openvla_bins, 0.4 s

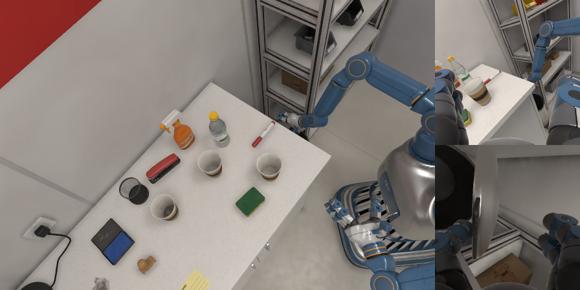R 358 -109 1640, -44 2 90, -73 -60 -34, 79, tips 0 -51 115, 15 50 118, -15 51 118. L 393 169 908, -17 -84 51, 98 -8 21, 115, tips 0 72 116, 15 -71 117, -15 -71 117. Camera 2076, -17 -42 -89

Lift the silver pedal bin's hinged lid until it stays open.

81 87 126 131 124 130 177 128 127 129 128 128 128 128 128 128 128 128 128 128 128 128 255 128 128 128 128 128 128 128 128 128
